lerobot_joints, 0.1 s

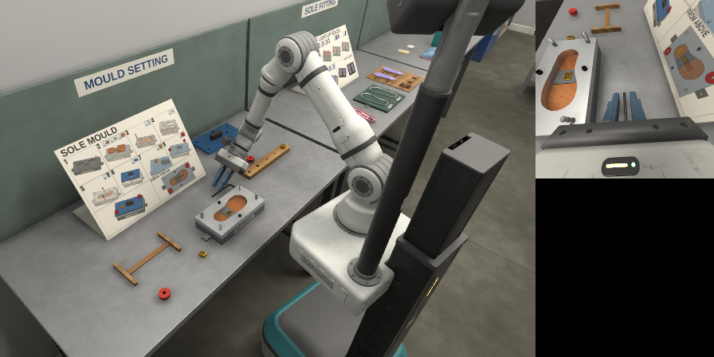R joints -8 45 115 70 54 25, 495 232 37, -15 74 -65, 98 21 1, 18. Torso joints 478. Base. Camera -323 750 885, 56 -52 -64, -64 -77 6
{"j1.pos": -8.0, "j2.pos": 45.0, "j3.pos": 114.7, "j4.pos": 70.3, "j5.pos": 53.7, "j6.pos": 24.7, "grip.pos": 16, "t1.pos": 477.6, "forward.pos": 0.0, "left.pos": 0.0, "turn_left.pos": 0.0}

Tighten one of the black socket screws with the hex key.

{"j1.pos": -7.8, "j2.pos": 46.9, "j3.pos": 114.2, "j4.pos": 71.3, "j5.pos": 53.2, "j6.pos": 22.8, "grip.pos": 16, "t1.pos": 477.6, "forward.pos": 0.1, "left.pos": 0.0, "turn_left.pos": 0.0}
